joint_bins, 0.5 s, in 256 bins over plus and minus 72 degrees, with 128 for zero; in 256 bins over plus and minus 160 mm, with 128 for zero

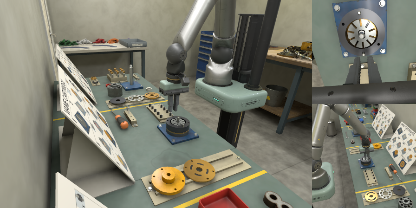R joints -41 26 -20 122 16 34 101, 428 170 90, 0 0 -100, 100 -2 0, 13. Torso joints 516. Base. Camera 816 794 447, -40 -81 -42, -90 43 2

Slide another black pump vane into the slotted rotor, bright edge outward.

167 118 148 143 112 120 30 29 128 128 128 128
